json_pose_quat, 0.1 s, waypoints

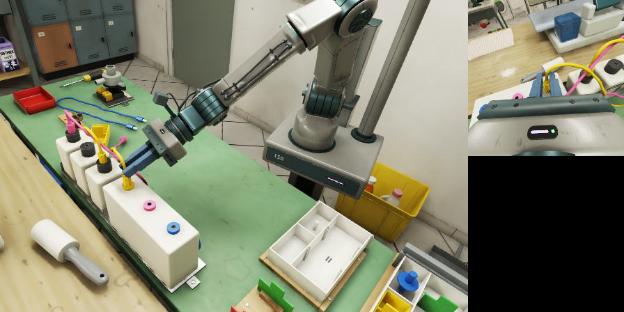R 660 -243 1037, 80 -39 -46, -47 -88 -7, 13. Camera 1013 181 1502, -70 -35 -62, -51 86 9
{"arm": {"position": [0.660, -0.243, 1.037], "rotation": [0.097, 0.826, -0.222, 0.508], "gripper": 0.013}}

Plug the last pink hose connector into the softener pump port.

{"arm": {"position": [0.661, -0.243, 1.037], "rotation": [0.096, 0.826, -0.219, 0.511], "gripper": 0.032}}
